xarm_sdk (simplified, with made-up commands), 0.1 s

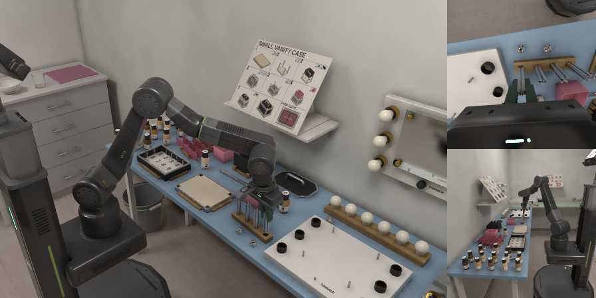R 387 -514 97, 17 -1 -99, 8 100 0, 14. Base. Camera -386 -1127 908, 60 63 -50, 73 -69 0
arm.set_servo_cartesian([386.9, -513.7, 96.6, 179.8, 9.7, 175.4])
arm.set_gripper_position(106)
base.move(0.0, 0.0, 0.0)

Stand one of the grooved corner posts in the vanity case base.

arm.set_servo_cartesian([387.8, -512.6, 130.7, 179.8, 9.6, 175.4])
arm.set_gripper_position(0)
